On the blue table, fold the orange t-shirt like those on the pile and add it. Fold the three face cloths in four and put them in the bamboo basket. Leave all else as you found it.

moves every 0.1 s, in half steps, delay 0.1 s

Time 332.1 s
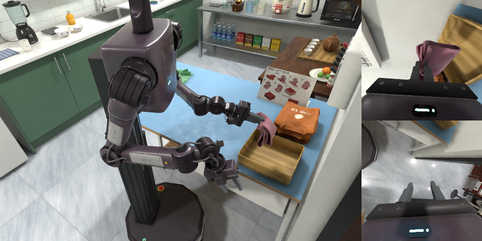C539 R537692378545589491587454482046e429661402 L581678456593531481470595506009e473663531

L502500501
hold
hold
hold
hold
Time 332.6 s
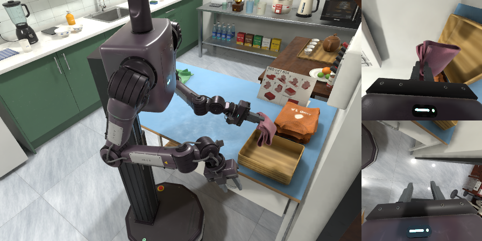C539 R537692378545589491587454482046e429662402 L582678456593531481469595506009e473663531

hold
hold
hold
hold
hold
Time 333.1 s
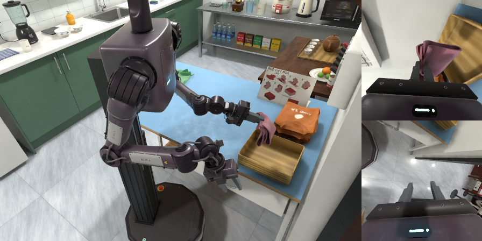C539 R537692378545589491587454482046e429662402 L581678456593531481469595506009e473663531

hold
hold
hold
hold
hold
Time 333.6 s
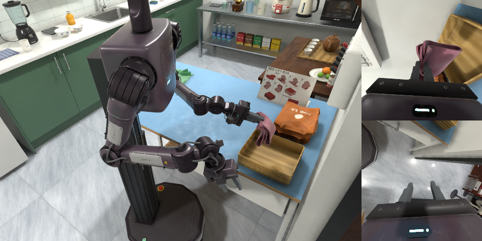C539 R537692378545589490587454482046e429662402 L581678456593531481469595506009e473663531

L509498496502506501500
L522500490502512504500
L533502488503516507500
L542502486505520508500
L544506485505524508500
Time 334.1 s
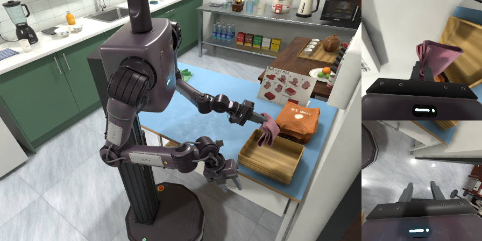C539 R537692378545589491587454482046e429662402 L587678454590534473467594510009e480662534

L544508482504526509500
L539510482505528510500
L536514484505528510500
L531516484505526510500
L527518484505524510500
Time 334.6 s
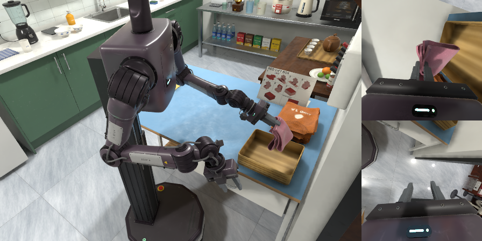C539 R537692378545589490587454482046e429662402 L598681449579542456464591522009e491659538

L522526483507516511500
L522536483507506511500
L518548483507502511500
L513556487507500511500
L506556494509500512500
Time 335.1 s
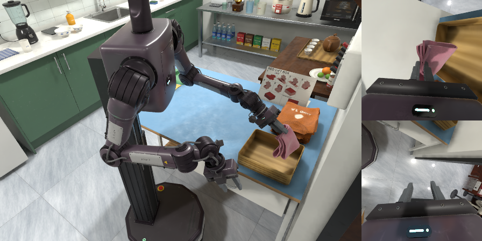C539 R537692378545589490587454482046e429661402 L606690445569552450458585531009e501659533

L497554501510500514500
L486552510512500515500
L476550516512500515500
L470544522512500515500
L466540524511500516500
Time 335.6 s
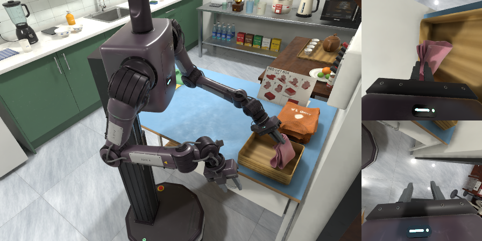C539 R537692378545589490587454482046e429661402 L604707446561566456447575539009e503659530

L463534526509500515500
L460532527510500514500
L459532529509500512500
L463530526508500510500e479504508
L466528524506500509500
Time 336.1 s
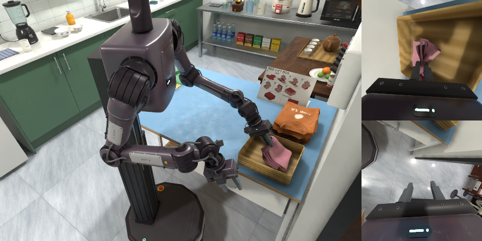C539 R537692378545589490587454482046e429662402 L594716454552577463438564545009e498659533

L472522518505500508500
L479514515504500505500
L485508509502500504500
L491504504
hold
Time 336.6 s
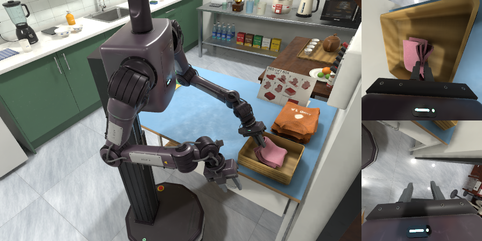C539 R537692378545589490587454482046e429662402 L588721457548580465435559548009e496659535

hold
L496502502500500500512
L495504504500500500521
hold
L493500503
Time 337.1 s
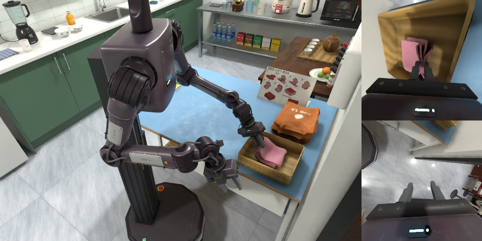C539 R537692378545589490587454482046e429662402 L587722458548581465435559548027e496659535

L493496503
L492492505
L490488508
L488484509
L484478511
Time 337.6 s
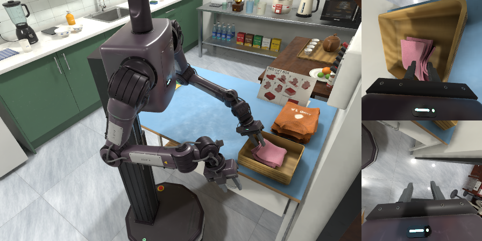C539 R537692378545589490587454482046e429662402 L585720460548581465435559548030e494659538

L479470511
L477462514
L475454518
L471440520
L469430521
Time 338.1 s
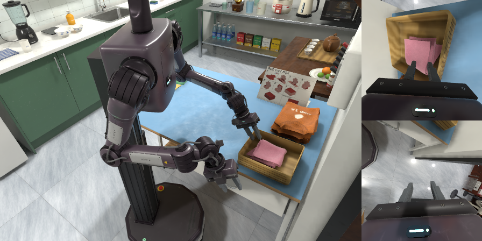C539 R537692378545589490587454482046e429662402 L579708464548581465435559548030e489657544

L471430520
L476438516e487500502
L484452511
L489466507
L493482503
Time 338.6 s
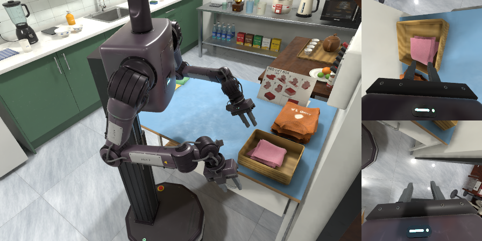C539 R537692378545589490587454482046e429662402 L574693468548581465435559548030e486656546

hold
hold
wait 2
B500500503
B501501508
B502501514
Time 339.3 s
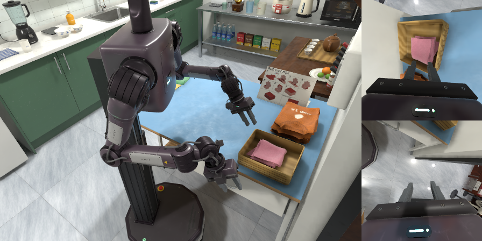C539 R538692379545589491587454482046e430662402 L573693469548581466434559547030e485656546

B502501519
B502502525
B503503531
B504503536
B504503541
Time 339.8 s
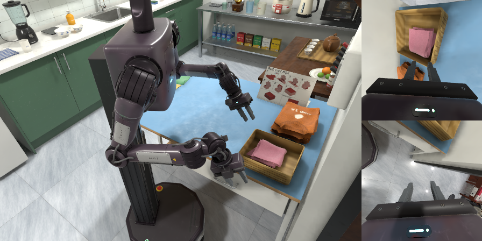C539 R546692388546589495588454491046e438662401 L573693481551581470430559541030e477656550

B505503546
B505503551
B506504555
B506505559
B507505563
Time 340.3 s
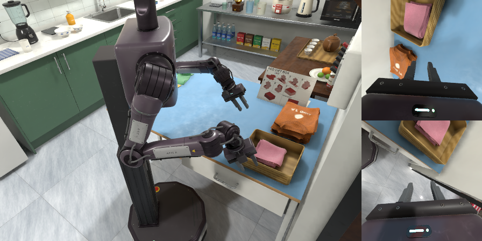C539 R559692406546589503589454505046e449662401 L570693503555581479424559529030e465656554

B507505567
B507505571
B507506574
B508506576
B508506578
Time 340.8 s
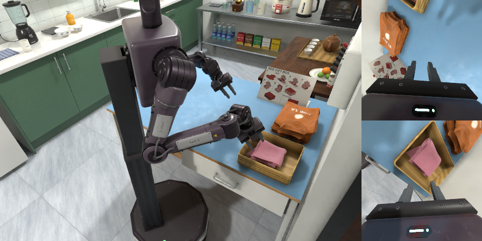C539 R573692443543589516583454531046e472662406 L556693538559581496419559506030e438656557

B508506580
B508506583
B508506584
B508507584
B509507584
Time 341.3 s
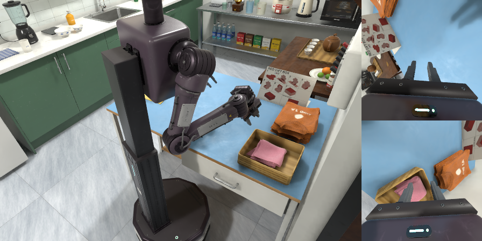C539 R577692480537589527571454553046e488662415 L534693567558581512421559483030e417656553

B509507585
B509506584
B508506584
B508507582
B508507581
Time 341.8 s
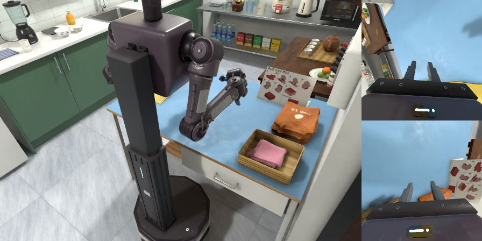C539 R566692526525589538548454575046e506662436 L495693593550581532432559456030e389656537

B508506579
B508506577
B508506573
B507505571
B506505568
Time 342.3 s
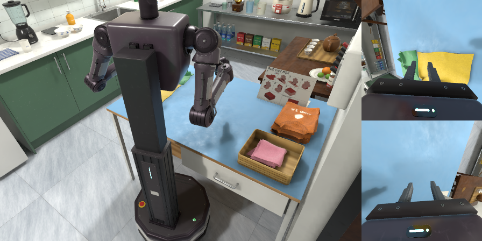C539 R545692560513589544525454585046e514662456 L458693603538581545448559438030e373656519

B506505564
B506504560
B506504556
B506504551
B505504546
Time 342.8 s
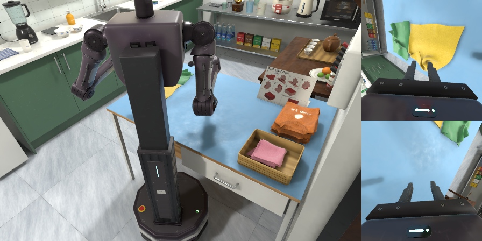C539 R522692581502589546504454589046e516662472 L428693602527581553464559428030e365656502

B504503542
B504502537
B503502532
B503502526
B502502520
